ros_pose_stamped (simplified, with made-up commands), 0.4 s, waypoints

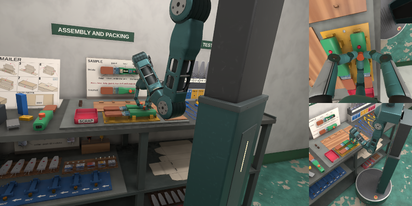R 353 -87 83, -1 -1 -100, -40 92 -1, 16, tips 0 -17 152, 15 8 152, -13 7 151. Base. Camera -313 537 357, 67 -70 -27, -70 -71 8
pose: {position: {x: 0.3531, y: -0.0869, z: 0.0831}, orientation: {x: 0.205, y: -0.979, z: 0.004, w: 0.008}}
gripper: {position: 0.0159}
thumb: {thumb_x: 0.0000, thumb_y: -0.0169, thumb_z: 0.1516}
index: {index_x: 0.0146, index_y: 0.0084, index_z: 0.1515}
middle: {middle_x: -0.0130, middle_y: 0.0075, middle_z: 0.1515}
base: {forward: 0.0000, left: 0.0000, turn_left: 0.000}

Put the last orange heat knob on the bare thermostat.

pose: {position: {x: 0.3533, y: -0.0869, z: 0.0806}, orientation: {x: 0.205, y: -0.979, z: 0.004, w: 0.008}}
gripper: {position: 0.0011}
thumb: {thumb_x: 0.0000, thumb_y: -0.0045, thumb_z: 0.1451}
index: {index_x: -0.0015, index_y: -0.0026, index_z: 0.1409}
middle: {middle_x: 0.0020, middle_y: -0.0015, middle_z: 0.1425}
